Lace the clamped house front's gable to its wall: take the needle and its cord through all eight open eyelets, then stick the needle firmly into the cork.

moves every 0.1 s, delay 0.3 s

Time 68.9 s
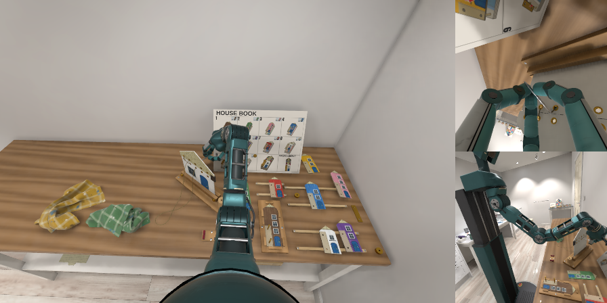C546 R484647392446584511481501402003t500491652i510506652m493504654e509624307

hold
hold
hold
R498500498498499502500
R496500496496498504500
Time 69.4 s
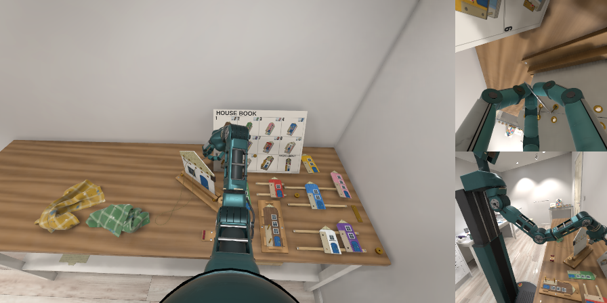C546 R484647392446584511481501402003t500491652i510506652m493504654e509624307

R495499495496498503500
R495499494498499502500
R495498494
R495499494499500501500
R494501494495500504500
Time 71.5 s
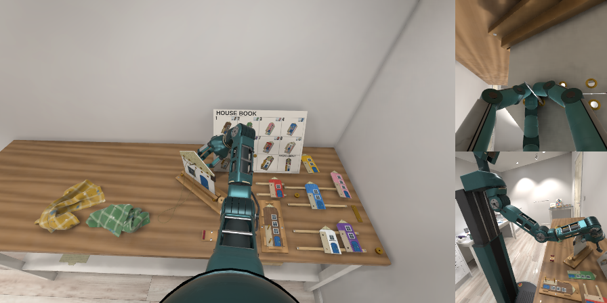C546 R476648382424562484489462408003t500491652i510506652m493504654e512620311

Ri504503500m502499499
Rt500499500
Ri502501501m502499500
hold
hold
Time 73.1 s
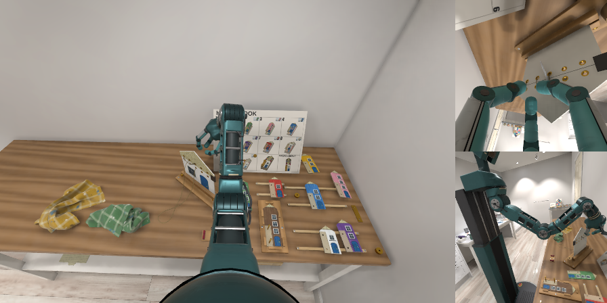C546 R482630387456589508471494404018t500483652i515509652m485508653e503618313

R486482487514505478500
R485485486514504478500
R484489484514504477500
R484494483514505477500
R484498483514504478500
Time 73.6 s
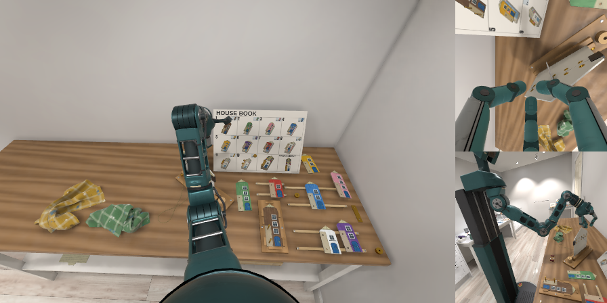C546 R477619382496593535467532411018t500483652i515509652m485508653e485622306

R484504482513504477500
R484510482513503477500
R485517484513502477500
R487525486513501476500
R489534488512500477500
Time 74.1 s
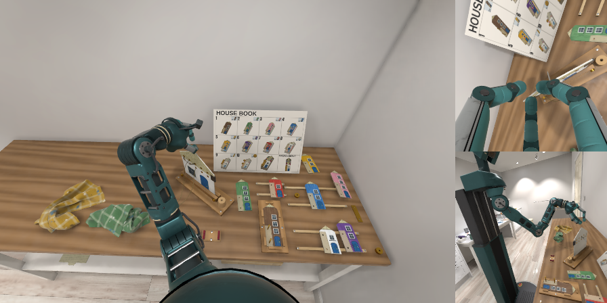C546 R470617373535575556482565426018t500483652i515509652m485508653e474632288

R492539491511498479500
R495537494509497483500
R497529497506497488500
R499516499503498494500
hold
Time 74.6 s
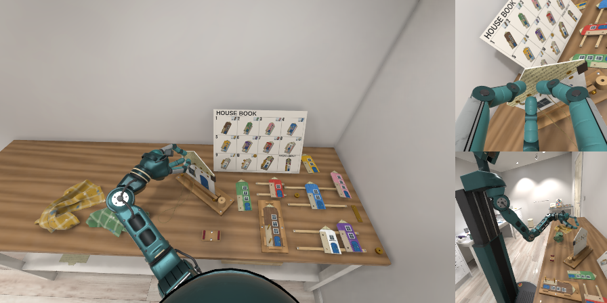C546 R465632367559540570513581443018t500483652i515509652m485508653e479641272

hold
hold
hold
hold
R501500500
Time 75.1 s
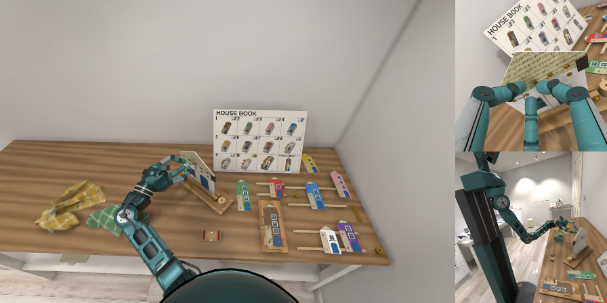C546 R464637367560533573520582446018t500483652i515509652m485508653e480642270

hold
R501500500
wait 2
R502502504500501500500
R505505508499502500500
R506507511
R506508510
R507507509
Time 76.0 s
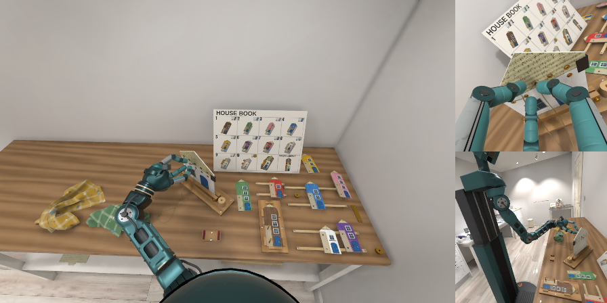C546 R465638368561533572520582446018t500483652i515509652m485508653e480642271

R506506507
hold
R501501501
hold
hold
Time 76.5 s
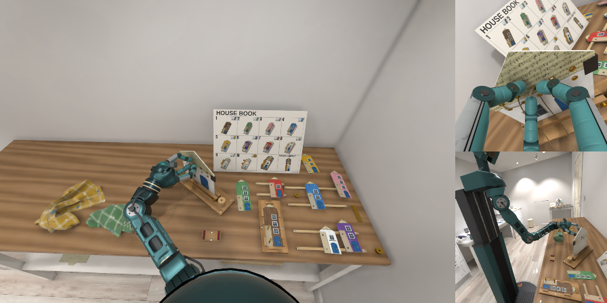C546 R468642372561534571519582445018t500483652i515509652m485508653e481642273

hold
hold
hold
R499500500
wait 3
Rt500505501i496497500m505497500
hold
Rt500506500m505497499
Rt500505499i495497500m506496498
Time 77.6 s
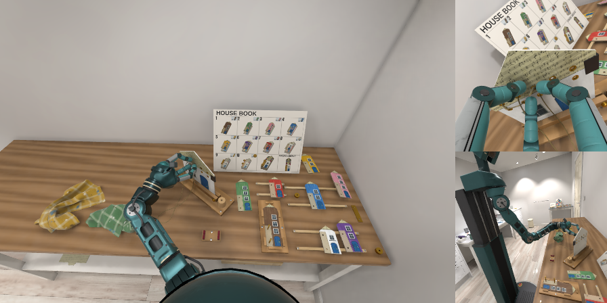C546 R468642373561534572519582445018t500483652i515509652m485508653e481642273

Ri495497499
Ri495497499
Rt500502500m503498499
Rt500503500i494497498m504497499
Rt500504500i492496497m506497498
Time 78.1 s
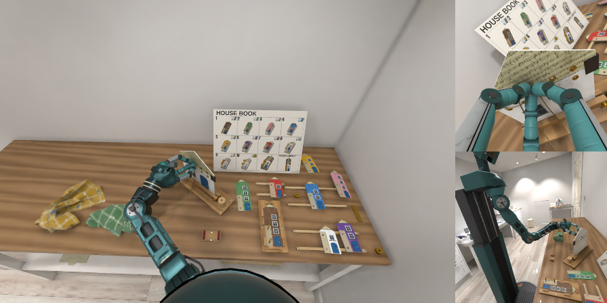C546 R468642373561534572519582445002t500490653i509505652m493504652e481642273

Rt500505499i492495496m507496497
Rt500505497i490495494m508495495
Rt500506495
R500500499
R495501493
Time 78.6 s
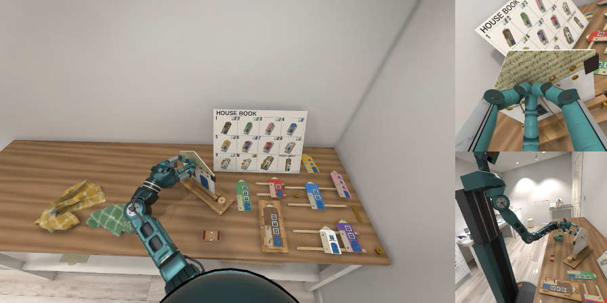C546 R468642372561534572519582445000t500491654i508504653m494504652e481642273

R489501486
R482495478499501500500
R475486471499500501500
R470476465
R468470460500498501500
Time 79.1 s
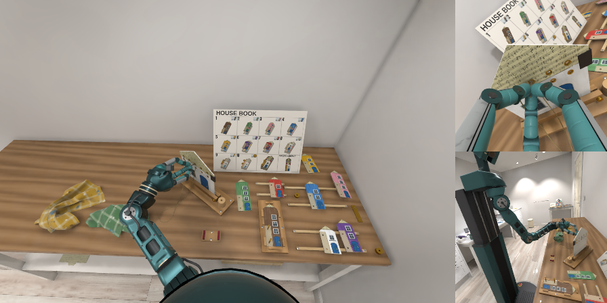C546 R464641367562534571519581445000t500491652i507504652m494504652e479642271

R467464457501496501500
R467460456502496502500
R468458456502496502500
R468459457502495501500
R468459457502495501500
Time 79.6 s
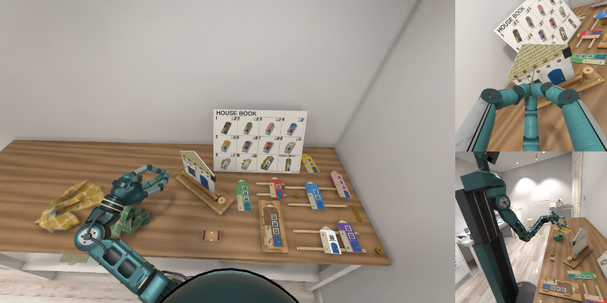C546 R446625345556535575520582447000t500491652i507504652m494504652e472641264

R468459457502495502500
R468458456502495502500
R468458456502495502500
R468459457502496501500
R468459457502495501500
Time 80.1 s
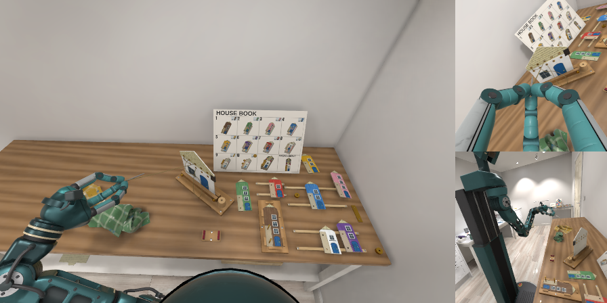C546 R429602322547534581522585452000t500491652i507504652m494504652e459635256

R468459457502495502500
R468459457502495502500
R468459457503495502500
R468459457503495501500
R469460457502495501500
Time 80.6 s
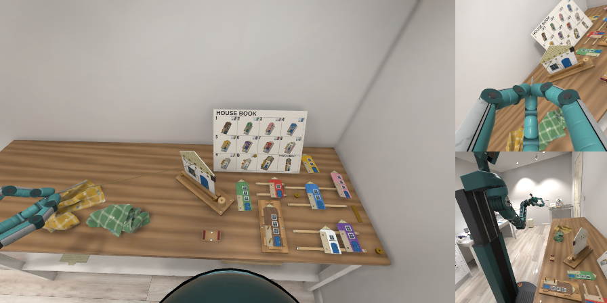C546 R413582300540532586523587457000t500491652i507504652m494504652e445625246

R470461459502495502500
R473465464502495502500
R477470469501495502500
R482477476501496501500
R487483483
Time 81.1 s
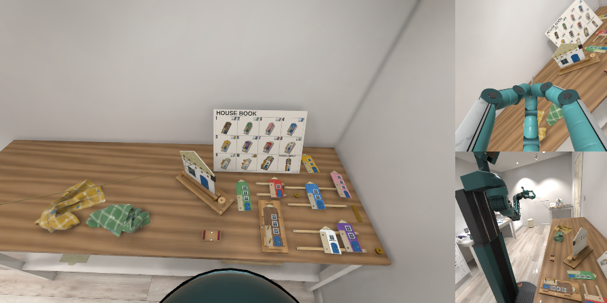C546 R396560277531529591524590463000t500491652i507504652m494504652e432605231

R494491492
R498497498500499501500
hold
hold
hold
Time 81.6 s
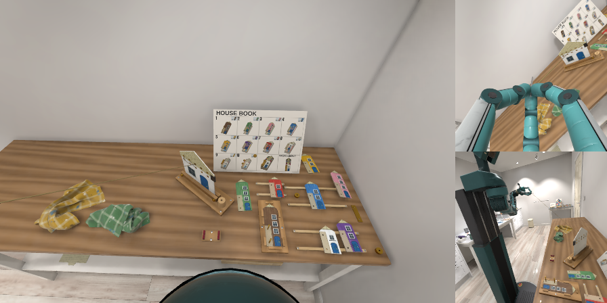C546 R388551268526529592524590465000t500491652i507504652m494504652e427591223

hold
R506508506500501499500
R513517513501502498500
R519526521501503498500
R524531527501504498500
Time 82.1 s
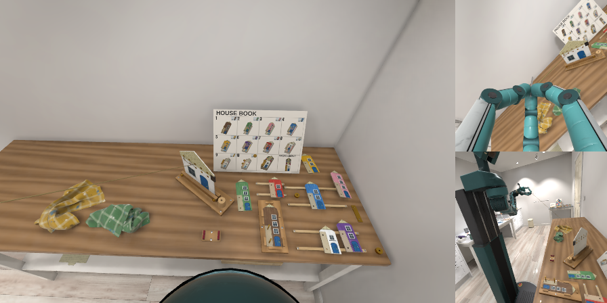C546 R389551268526529592524590465000t500491652i507504652m494504652e428591223

R528538532501505497500
R531542536501506496500
R533544537501506496500
R533544537501506497500
R533544537501506497500
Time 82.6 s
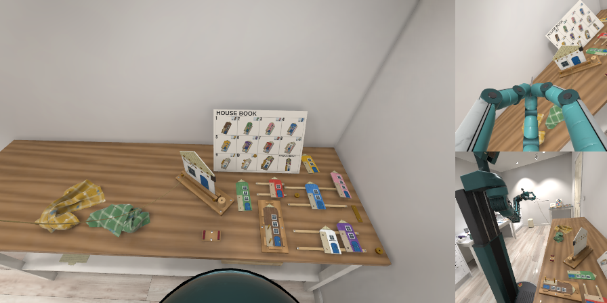C546 R403570284534525590527590465000t500491652i507504652m494504652e437614234

R533545537500506496500
R533545537500506496500
R533544537501506497500
R533544537501506497500
R533544536501506497500
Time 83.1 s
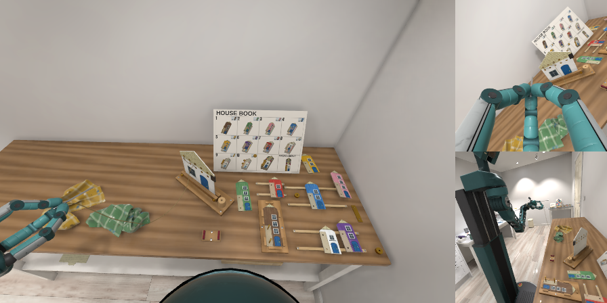C546 R419592302544522587529588463000t500491652i507504652m494504652e451630245

R533545536501505496500
R533545537501505496500
R533545537501506497500
R533544537501506497500
R531543535500505497500
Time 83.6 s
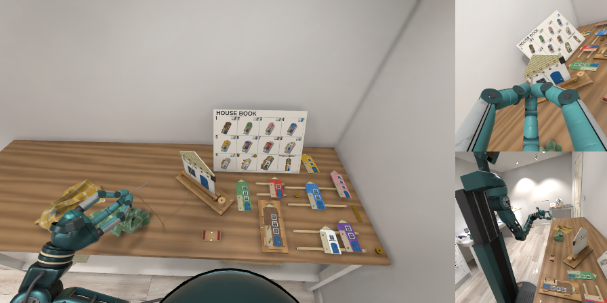C546 R437616322554517582531587462000t500491652i507504652m494504652e471642253

R530540534500504497500
R527533531500504498500
R524525527500503498500
R518515521
R513508515
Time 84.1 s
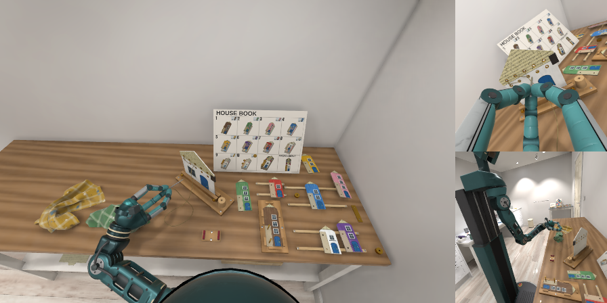C546 R456640343564512576532586460000t500491652i507504652m494504652e482645260

R507503508
hold
R500500500
hold
hold
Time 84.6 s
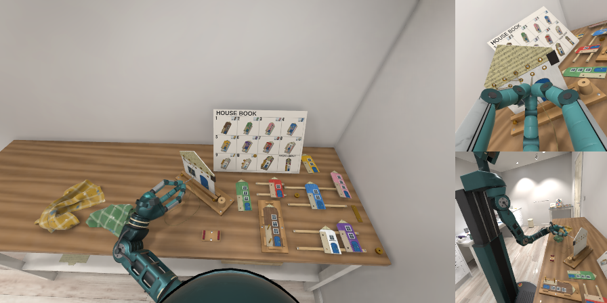C546 R462645350565511575532586460000t500491652i507504652m494504652e484645262

hold
hold
R503501504500501500500
R505502508
R506503510500501500500
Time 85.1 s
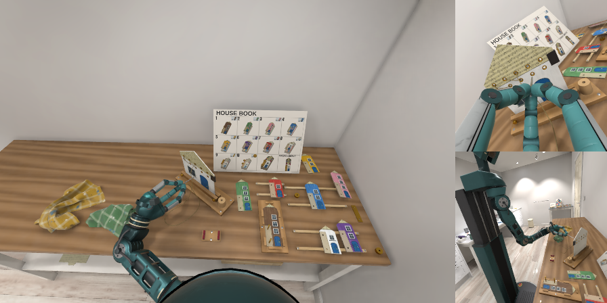C546 R462645350565511575532586460000t500491652i507504652m494504652e484646262

R507504510500501500500
R506505509
R506505509
R506503509
R507502509499500500500
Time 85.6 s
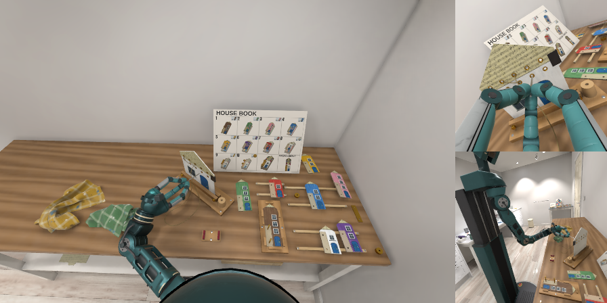C546 R465647355566511574531586459000t500491652i507504652m494504652e483645264

R508500509496500503500
R509498510493500506500
R509497511492500507500
R510498511491500507500
R509499511491500508500
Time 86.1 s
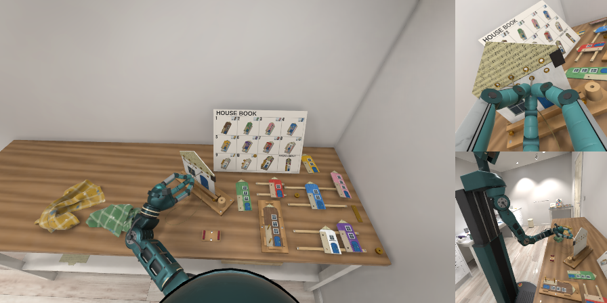C546 R469648360566518573528585454000t500491652i507504652m494504652e485645265

R509501511491500508500
R509502510492500507500
R508502509493499505500
R504501505496499503500
R501500501
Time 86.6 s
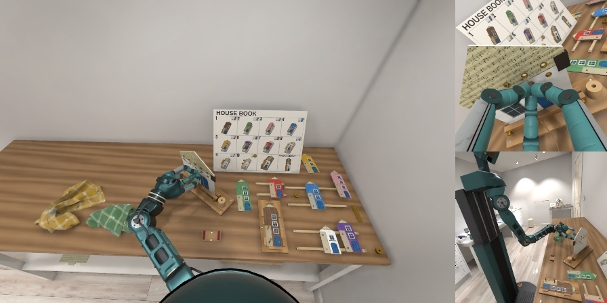C546 R474648366562539568516579441000t500491652i507504652m494504652e486645267

hold
hold
Rt500497500i503502500m495503500
R499499499t500490500i509505500m489506500
R495494493t500489500i511506500m488507500
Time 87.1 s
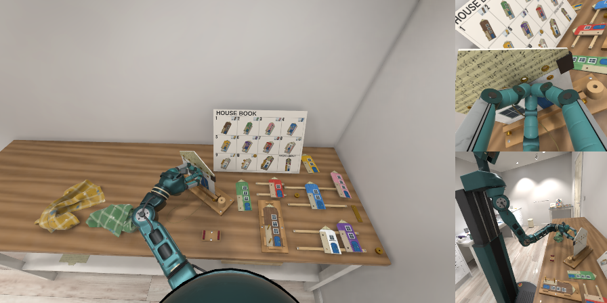C546 R475649367560543567515577438000t500491652i507504652m494504652e486645268

R491487487499501502500t500492501i508505501m492505501
R494476483496503509500t500499501i502501501m498501501
R501467482493504517500
R508466486490503522500t500502500i498499500m502499500
R515468493489502524500
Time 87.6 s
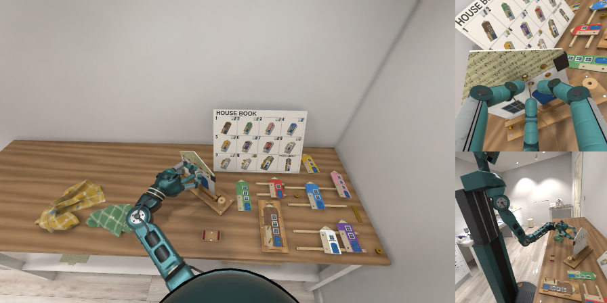C546 R473643362559548565509576436023t500481653i517510653m483510652e485645267

R519472500488501524500
R521476505487500524500
R522482510487499524500
R523487514487497524500
R523492516487496523500
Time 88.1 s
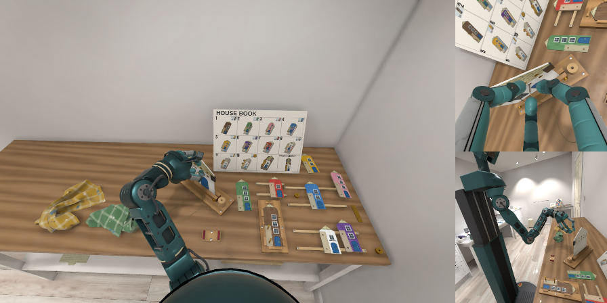C546 R480628359532580550477558422019t500483653i515509653m485509652e483640279

R522497518487496523500
R520502520486496524500
R517507521486495524500
R514513520486495523500
R510518519486495523500
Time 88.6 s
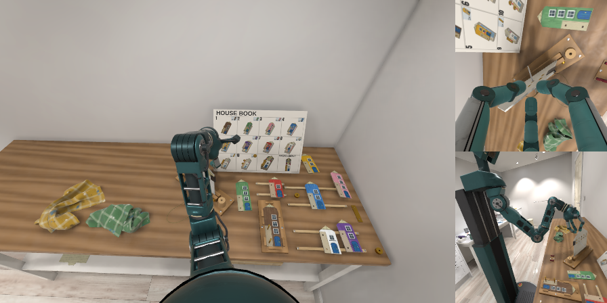C546 R489625366495595531465527410019t500483653i515509653m485509652e492632297

R505523517487495524500
R500528516487496524500
R494533513488497524500
R490534509489497522500
R488531506491498518500
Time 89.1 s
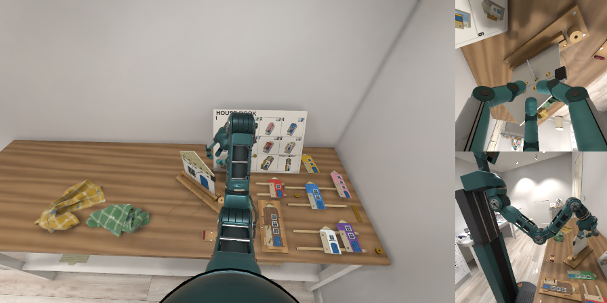C546 R494635376449586500472483405019t500483653i515509653m485509652e512623308

R489525504494499513500
R493515501497499507500
R497505500499500503500
hold
hold
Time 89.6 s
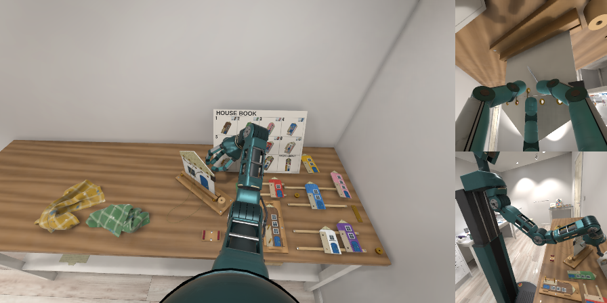C546 R489648378427566485484462409019t500483653i515509653m485509652e517622308

hold
hold
R499501500
R499501500
hold
hold
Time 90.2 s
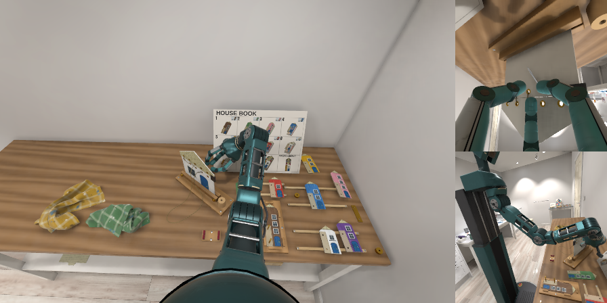C546 R488648379426566486484462409019t500483653i515509653m485509652e517622308

Rt500506501i502501500m504497501
hold
Rt500507500
Rt500505499m505497499
Rm505497499
hold
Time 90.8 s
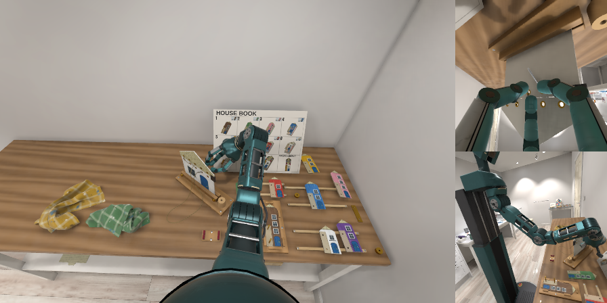C546 R488649379426566486484462409013t500488654i517510653m488507653e517622308

hold
hold
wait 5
R497504500500498500500
R493508500
R491510500500498499500
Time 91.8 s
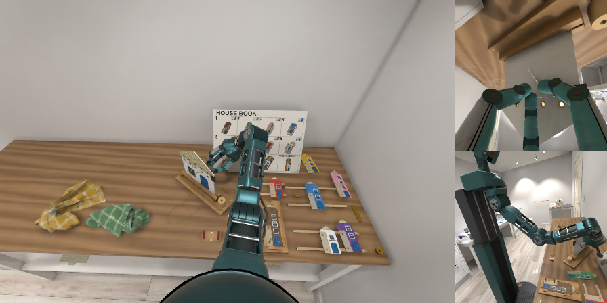C546 R488649379426566486484462409009t500491653i517510653m492504653e517622308

R491511498
R492509497
R494508496
R497504498
hold
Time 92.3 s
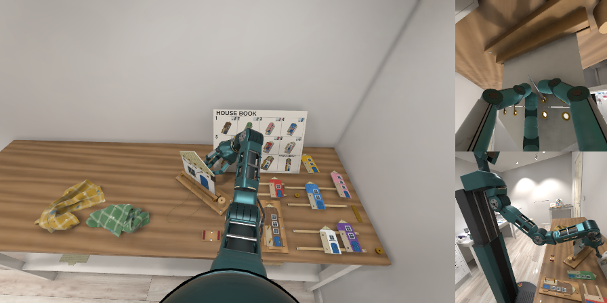C546 R484654378427567483486462409009t500491653i517510653m492504653e514623308

R500500500
hold
Ri496498501
Ri495497500
Ri495497499
Ri493496497
Ri493496497
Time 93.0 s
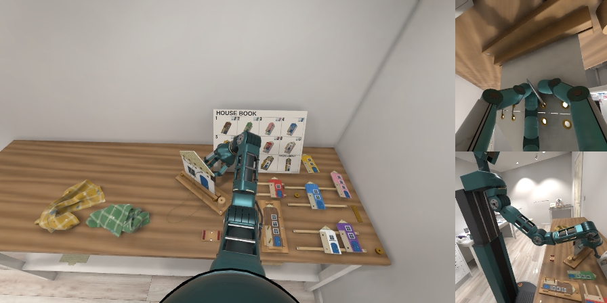C546 R483655377427567483486462409008t500491653i516509653m492504653e514624307

Ri493496497
Rt500501499i492496496
Rt500502499m502499499
hold
Rt500503498m503498498
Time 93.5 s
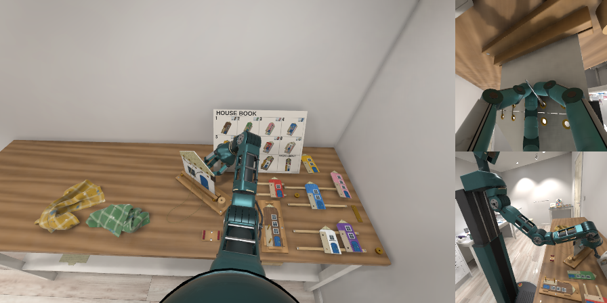C546 R483655377427567483486462409004t500491653i511506652m492505653e514624307

Rm504498497
Rt500504498
hold
hold
R502500502502500498500
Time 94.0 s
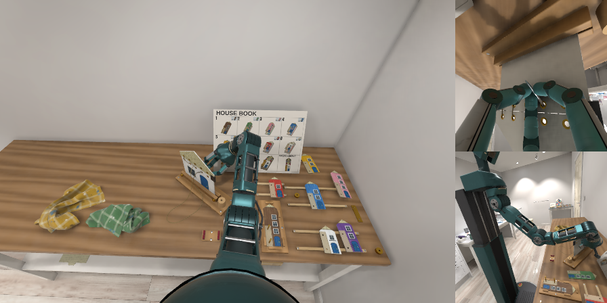C546 R483655377427567483486462409003t500492652i511506652m493504652e514624307

R504501505505500495500
R506501507508500493500
R507501509510500492500
R509500510511500491500
R509499510511501491500
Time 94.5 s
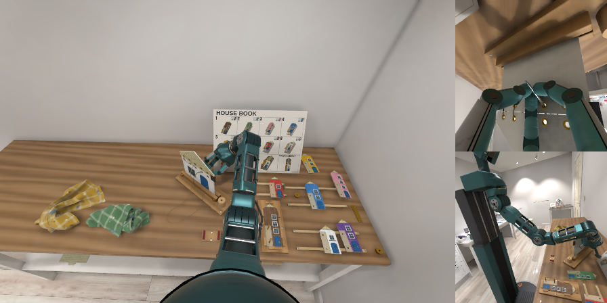C546 R484655379430571487485467407003t500492652i511506652m492504652e513625306

R509497510510501491500
R509494511510500492500
R506489509508500494500
R503486503506500495500
R500485500505500496500
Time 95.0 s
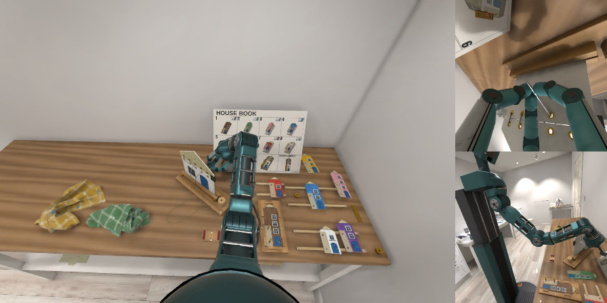C546 R490655385443582502480489403003t500492652i511506652m492504652e512627304

R500486499504500496500
R500489499503500497500
hold
hold
R499500500
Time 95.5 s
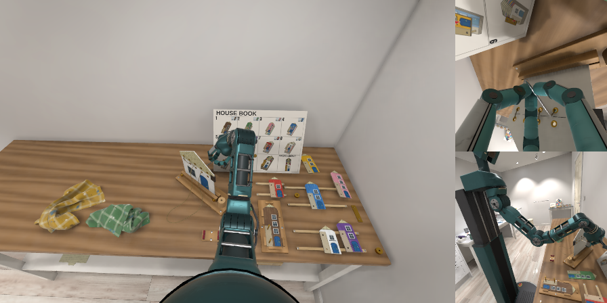C546 R491648386450586511480501402003t500492652i511506652m492504652e511628304

R497499498
R495499495
R495499494500499500500
R495499494
R495498494
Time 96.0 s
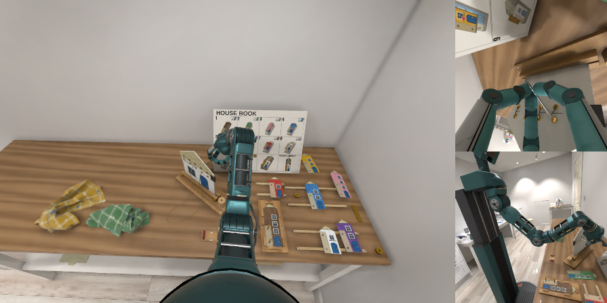C546 R490647386451586512480502402003t500492652i511506652m492504652e510628303

R495499494499500501500
R495501494496500504500
R494503494492500507500
R495503494490500509500
R495503494489500509500
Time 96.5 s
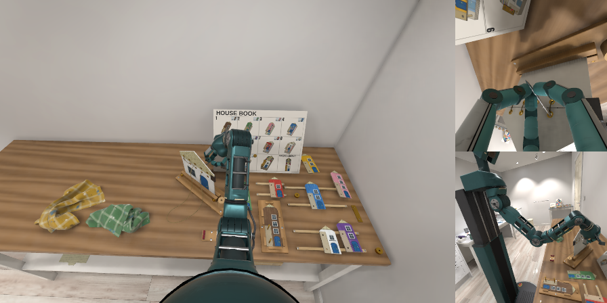C546 R487646382450586511481501402003t500492652i511506652m492504652e509629302

R495502494489500509500
R495501494489500509500
R496500494490500508500
R496500495491500507500
R497500497495500505500
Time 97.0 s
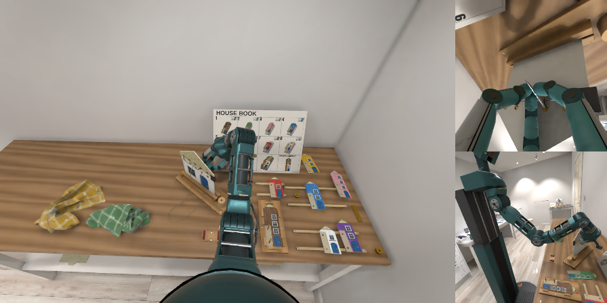C546 R484648378436577495482479404003t500492652i511506652m493504652e512626305

R499500499
hold
hold
Rt500500501i504502500m500500501
Rm501499501
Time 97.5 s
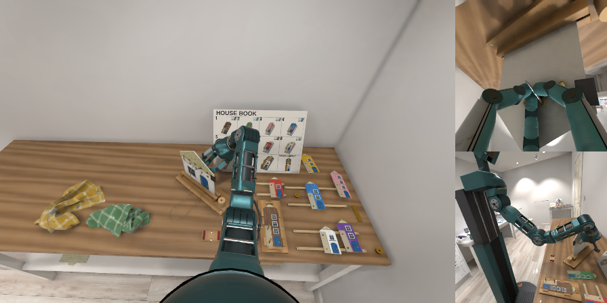C546 R483648377430570487485468407003t500492652i511506652m492504652e513625306

Rt500499501m502499501
Ri504502500m502499500
Rt500500499i504502500m501500499
Rt500501499
Ri501501500
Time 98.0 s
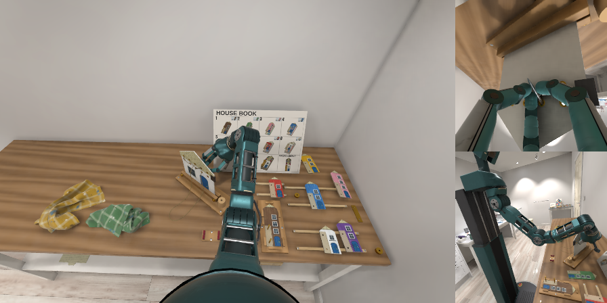C546 R483648377430570487485468407007t500491653i515508652m493504654e513625306

hold
hold
R507492501t500492500i497498501m493504500
R514483502501501498500
R517474502505503491500i498499500
R516470499510504483500
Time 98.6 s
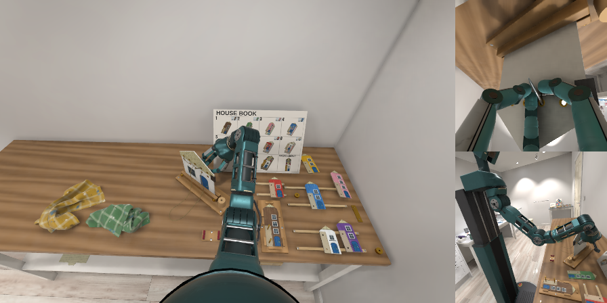C546 R483648377430570487485468407009t500491653i517510652m492504653e513625306

R510468496513504479500
R505471493514505477500
R500475490514506477500
R497479488514506477500
R493482486514505477500
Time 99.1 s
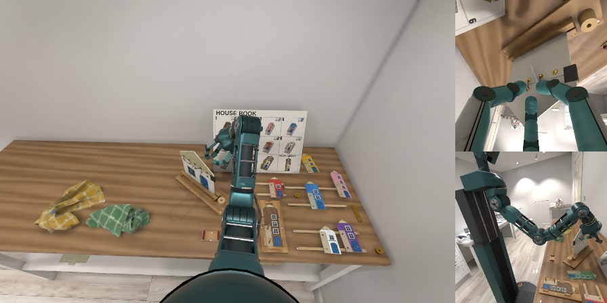C546 R491633377450586504473489404017t500483653i515509652m486508653e509624307

R490486484514505477500
R486490483514505477500
R484494483514505476500
R482499483514505476500
R481503484514505476500
